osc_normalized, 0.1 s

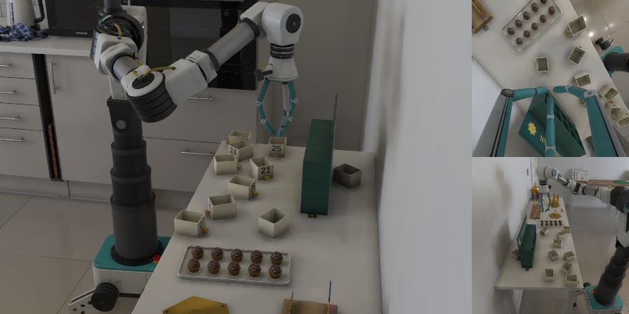R 525 -389 274, -1 0 -100, -33 94 1, 15, tips 0 -14 199, 12 7 199, -12 7 199. Base. Camera 552 -1852 879, -9 90 -42, 100 10 0

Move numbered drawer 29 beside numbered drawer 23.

[0.133, 0.122, 0.028, 0.003, 0.000, 0.071, 0.83, 0.000, 0.000, 0.000, 0.000, 0.000, 0.000, 0.000, 0.000, 0.000, 0.000, 0.000, 0.000]
